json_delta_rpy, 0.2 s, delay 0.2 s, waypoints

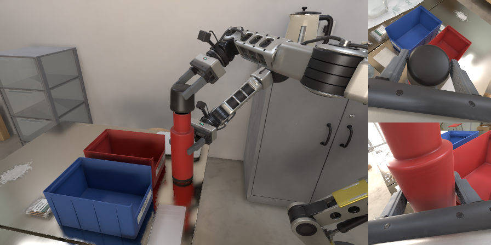R 629 -44 133, 53 83 -17, 84 -54 0, 72. L 627 -48 322, 68 42 -60, 53 -85 0, 71. Camera 504 530 523, 18 -87 -46, -98 -20 0

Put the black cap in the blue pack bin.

{"right": {"position": {"x": 0.0, "y": 0.3, "z": -0.6}, "rotation": {"roll": -0.1, "pitch": 0.1, "yaw": 0.8}, "grip": 0.58}, "left": {"position": {"x": 0.4, "y": -0.3, "z": 1.5}, "rotation": {"roll": -0.1, "pitch": 0.2, "yaw": 0.2}, "grip": 0.56}}
